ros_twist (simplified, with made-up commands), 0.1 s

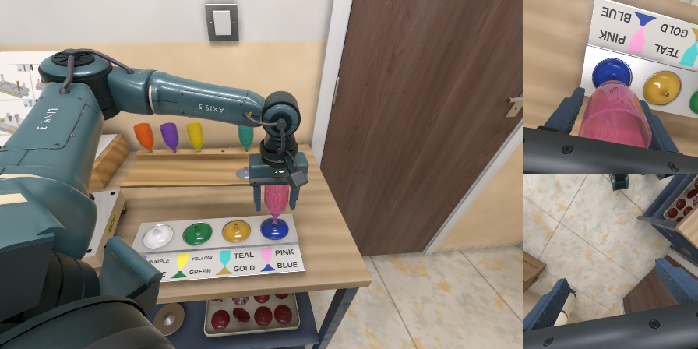R 378 -247 333, 0 0 -100, 0 100 0, 110. L 413 228 88, -1 0 -100, -63 77 1, 66. Base. Head 35 38. Camera 101 49 450, 65 45 -62, 57 -82 0

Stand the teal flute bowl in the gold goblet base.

right_twist: {linear: {x: 0.000, y: 0.000, z: 0.000}, angular: {x: 0.00, y: 0.00, z: 0.00}}
right_gripper: {position: 0.110}
left_twist: {linear: {x: 0.156, y: 0.147, z: 0.044}, angular: {x: 0.00, y: 0.00, z: 0.00}}
left_gripper: {position: 0.066}
cmd_vel: {linear: {x: 0.000, y: 0.000}, angular: {z: 0.00}}
head: {pan: 0.00, tilt: 0.00}
